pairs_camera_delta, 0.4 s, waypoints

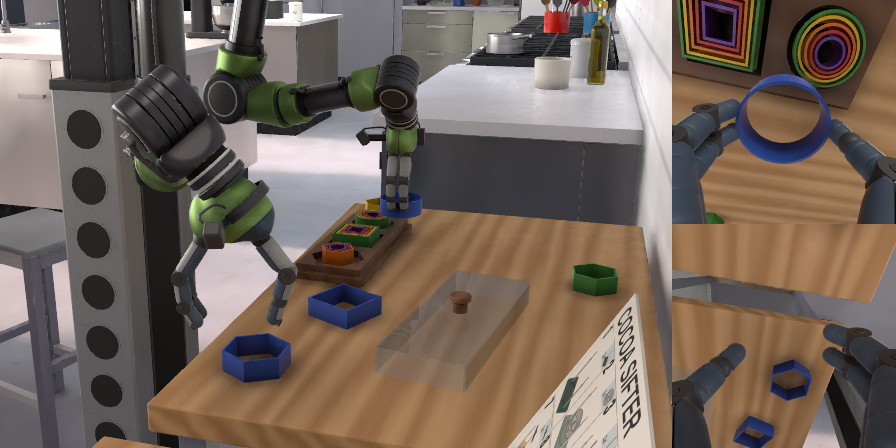R -112 98 938, 0 95 30, -100 -1 3, 68, tips 0 -43 145, 12 42 147, -12 42 147. L 124 -51 1599, 1 96 29, 21 -28 94, 74, tips 0 46 146, 12 -45 147, -12 -45 147. Base. Camera 1336, 0 -96 -29

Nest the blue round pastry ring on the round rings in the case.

R: position x=+0 y=+0 z=+0 rotation rx=+0.0 ry=+0.2 rz=-0.1 grip=+1 thumb thumb_x=+0 thumb_y=+0 thumb_z=+0 index index_x=+0 index_y=+1 index_z=+0 middle middle_x=+0 middle_y=+0 middle_z=+0 | L: position x=-50 y=-5 z=+49 rotation rx=+0.2 ry=-7.3 rz=-1.4 grip=-16 thumb thumb_x=+0 thumb_y=-8 thumb_z=+0 index index_x=+0 index_y=+9 index_z=+0 middle middle_x=+0 middle_y=+8 middle_z=+0 | base forward=+0 left=+0 turn_left=+0.0
